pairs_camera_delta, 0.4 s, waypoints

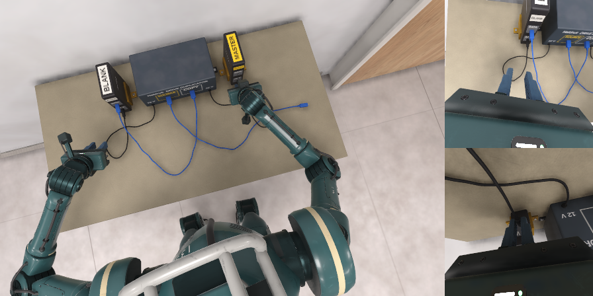R 64 -228 1050, -14 -44 89, -97 25 -3, 10. L -385 -6 882, -2 -41 91, 100 -5 0, 26. Base. Camera 1054, -1 -16 -99

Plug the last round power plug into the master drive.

R: position x=-3 y=-10 z=+1 rotation rx=+0.1 ry=-0.1 rz=+0.0 grip=-10 | base forward=+0 left=+0 turn_left=+0.0
